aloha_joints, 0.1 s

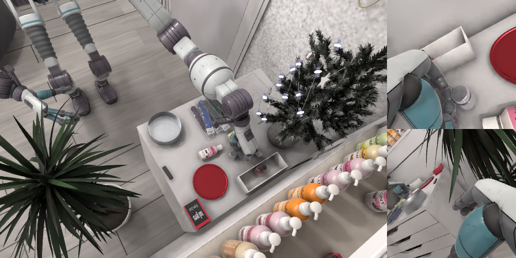R joints -2 30 -5 135 61 -25 34, 430 -87 13, 16 92 -35, 98 -17 0, 119, tips 21 -14 152, 30 130 154, 6 130 155. L joints 75 26 -12 71 22 -71 12, 949 411 9, -1 0 -100, -99 -17 1, 0, tips 24 -49 132, 28 -65 135, 9 -54 90. Torso joints 295. Camera 1056 7 932, -28 29 -91, 52 85 11
[1.315, 0.450, -0.216, 1.234, 0.376, -1.248, 0.214, 0.00, 0.024, -0.049, 0.132, 0.028, -0.065, 0.135, 0.009, -0.054, 0.090, -0.040, 0.526, -0.091, 2.362, 1.072, -0.431, 0.586, 1.00, 0.021, -0.014, 0.152, 0.030, 0.130, 0.154, 0.006, 0.130, 0.155, 0.295]

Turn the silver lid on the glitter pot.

[1.321, 0.452, -0.213, 1.251, 0.360, -1.270, 0.240, 0.14, 0.024, -0.030, 0.134, 0.025, -0.087, 0.135, 0.009, -0.054, 0.092, -0.040, 0.526, -0.091, 2.361, 1.072, -0.431, 0.586, 1.00, 0.021, -0.014, 0.152, 0.030, 0.130, 0.154, 0.006, 0.130, 0.155, 0.295]
